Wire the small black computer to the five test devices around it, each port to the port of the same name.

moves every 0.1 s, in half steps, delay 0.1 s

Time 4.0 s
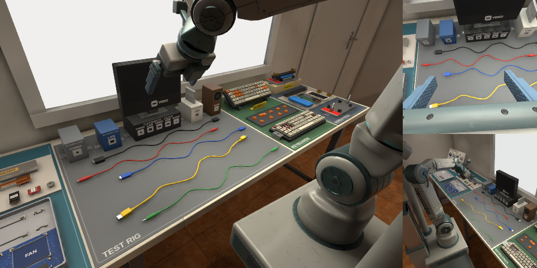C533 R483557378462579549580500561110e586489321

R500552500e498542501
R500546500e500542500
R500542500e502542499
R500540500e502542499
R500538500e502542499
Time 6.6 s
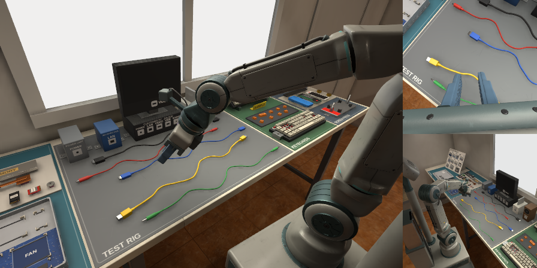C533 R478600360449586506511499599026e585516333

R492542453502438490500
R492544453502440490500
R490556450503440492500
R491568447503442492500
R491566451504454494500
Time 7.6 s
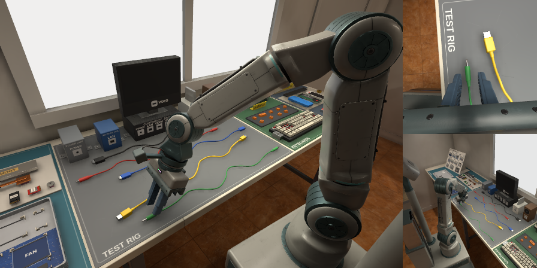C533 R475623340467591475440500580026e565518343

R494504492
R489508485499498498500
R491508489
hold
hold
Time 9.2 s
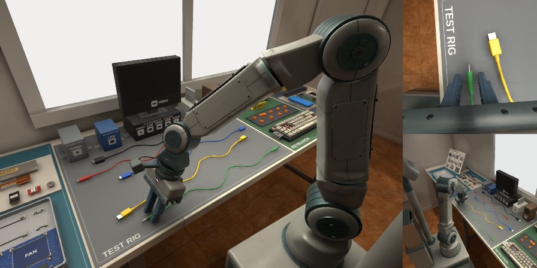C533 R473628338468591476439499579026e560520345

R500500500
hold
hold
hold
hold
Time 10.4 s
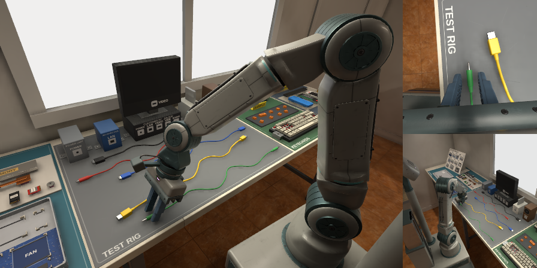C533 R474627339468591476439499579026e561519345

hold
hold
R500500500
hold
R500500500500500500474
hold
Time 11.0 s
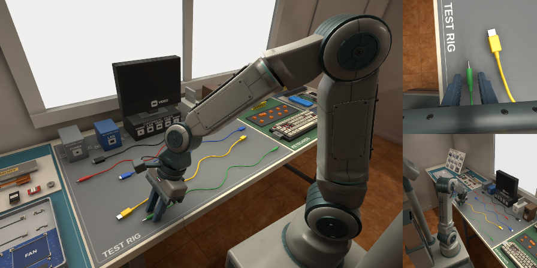C533 R474628339468591476439499579026e561519345

hold
hold
R501496502500502500500
R503474512500510500500
R507446525500520500500
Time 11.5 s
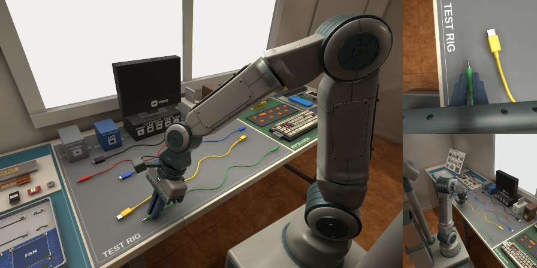C533 R474626340467592477441499581008e563519344

R513422549500534500500
R518418573500548500500
R524442601500554500500
R528472619500558500500
R530492629499558498500
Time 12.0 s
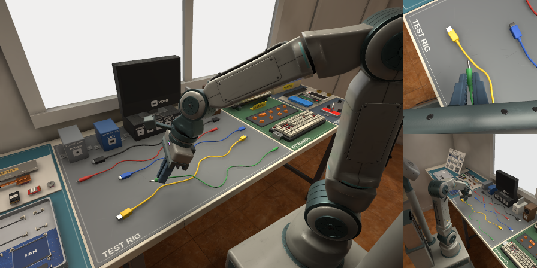C533 R479610361460591493481499598008e576516339

R531498631500558500500
R531502631500558500500
R533502630500558500500
R534502632502558499500
R531502631502556499500
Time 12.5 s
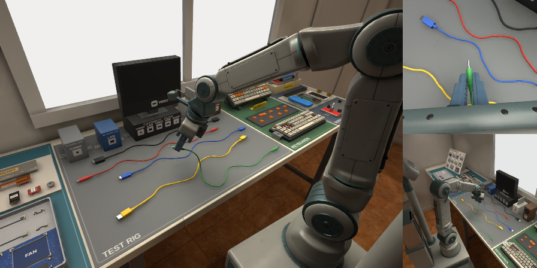C533 R488610396462592514534500594008e574517344

R524508630500554500500
R516518627500552500500
R503528617502544499500
R490532603502536499500
R482534585502528499500
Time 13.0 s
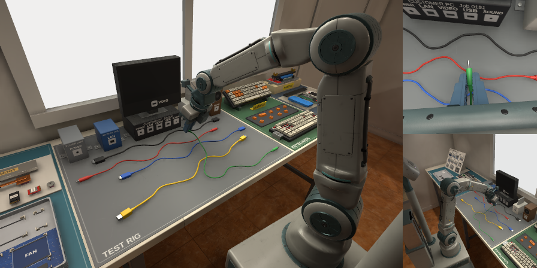C533 R490615428472592528571500571008e562521357

R479532571502522499500
R477522556501514502500
R478514547501508502500
R486506528500504500500
hold
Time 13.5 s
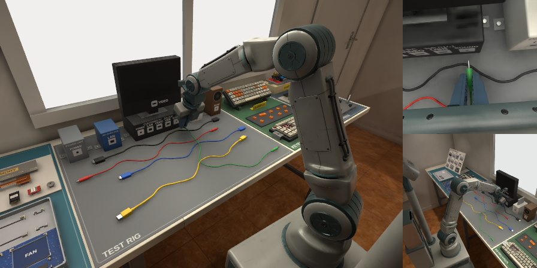C533 R485621443476592532579499561008e552527366

hold
hold
R493500503
R488500508
R489500509
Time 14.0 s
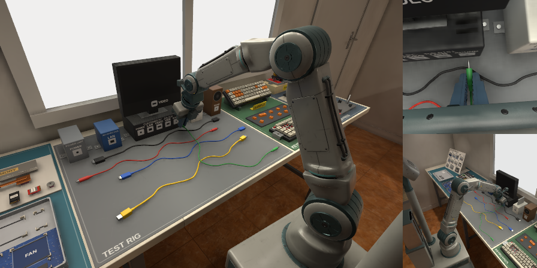C533 R484620443476592532579499561008e551528367

R494500507
hold
R498500501
hold
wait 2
R497498503
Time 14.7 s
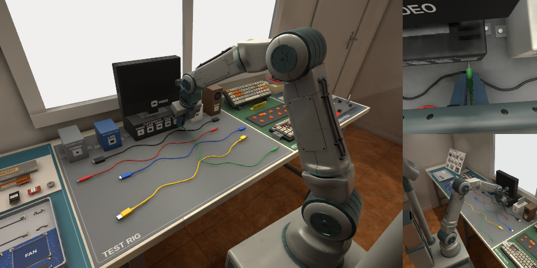C533 R483621444476592532579499561008e550528368

R493498510
R492500512
R490502511501500502500
R491502509
R493500508
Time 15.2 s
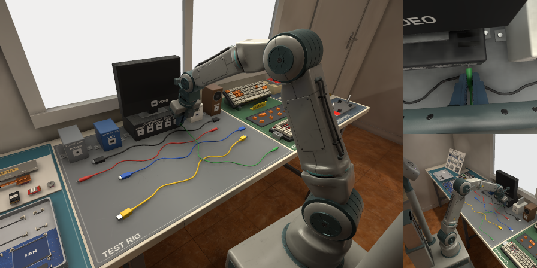C533 R482620446476592532579499561008e549529369

R491500509
R490500511503500501500
R490500511
R490500511
R489500514
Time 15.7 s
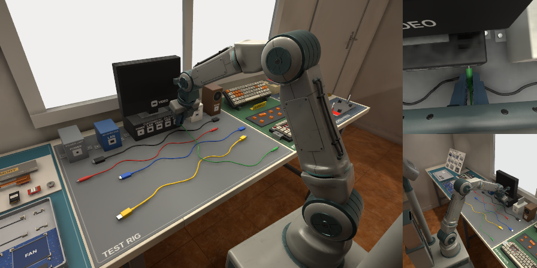C533 R481620446477592531579499561008e548530369

hold
R489500514
R488500512
R488500512
R490500511
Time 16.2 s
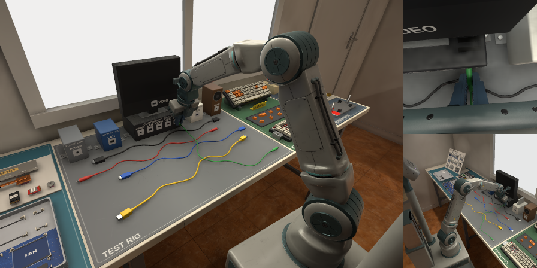C533 R481620447477592531580499561008e547530370

R490500511
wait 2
R498502501501500502500
R498500501503500503500
R499500498
R501500497
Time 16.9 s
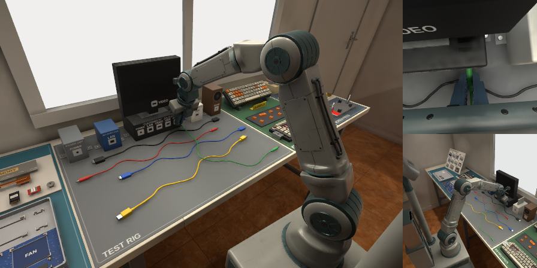C533 R481620447477592532580499561008e548530369

R501500497501498502500
hold
hold
R500500496500500500524
hold
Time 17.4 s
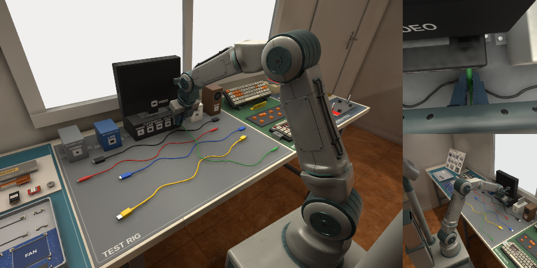C533 R481620447476591533579499561026e548529369

hold
hold
R502496499499502498500
R506476493498510501500
R514454487498520501500
R537444481500534500500
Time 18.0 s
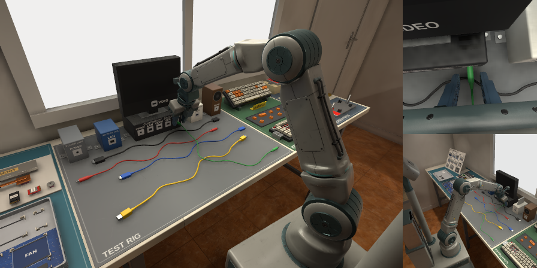C533 R482617446477591533582500557032e549528366

R558448478501546502500
R582470483499552503500
R596494489499554503500
R601508491498554501500
R602508489500554500500
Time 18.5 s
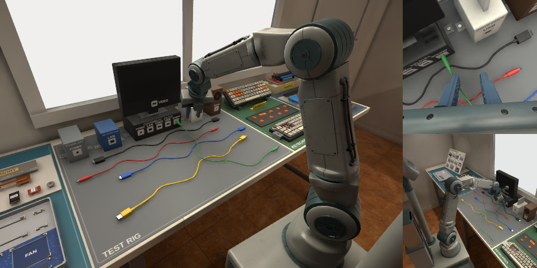C533 R501609442492591540599501516032e558522355

R604508488500556500500
R602510489500556500500
R602510489498554501500
R602514489498554501500
R598532488500552500500
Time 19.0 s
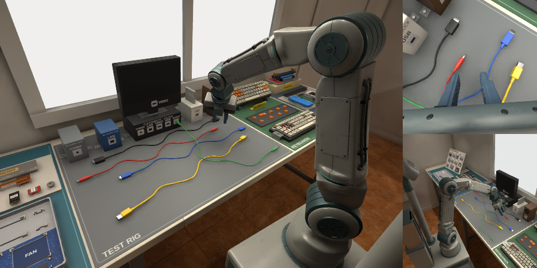C533 R529612438512591539594502467032e566519350

R587552489500548500500
R562556492500536500500
R540546495500522500500
R517526499500510500500
R506508499
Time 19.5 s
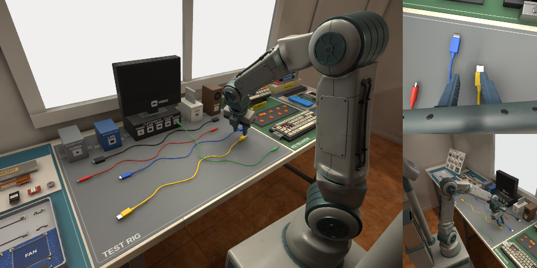C533 R546624436524591533578502438032e564520352

hold
hold
R501496488499510498500
R504492476498518496500
R504494480498512496500
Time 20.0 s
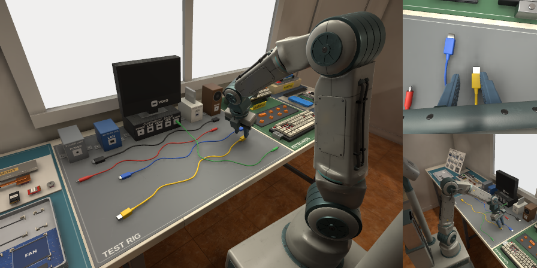C533 R547623434526591531575501434032e564519351

R501498493
hold
hold
hold
R502504499
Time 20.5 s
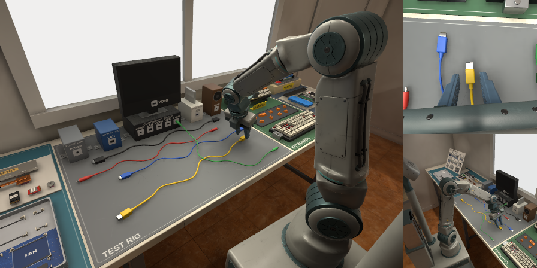C533 R547623433528591530573500431032e564519351

R502510499
R502512499
R500512500498500501500
R502512499
R500512500
